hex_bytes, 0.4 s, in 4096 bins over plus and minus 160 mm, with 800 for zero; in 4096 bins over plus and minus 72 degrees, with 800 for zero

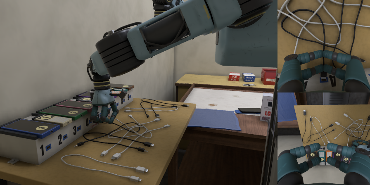R 84 74 1025, -6 100 3, -36 0 -93, 12, tips 19 -14 109, 19 14 109, -19 15 109, -19 -14 109. L -122 324 808, 7 99 -11, -35 -8 -93, 0, tips 19 5 110, 19 -7 110, -19 -6 108, -19 6 108. Base. Camera 1199, 0 24 97, 100 1 0

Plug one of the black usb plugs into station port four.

800800800800800800E368008008008008008008008008008008008007C48037F98008067F6FE9800800800800800800800800800800800800800800800
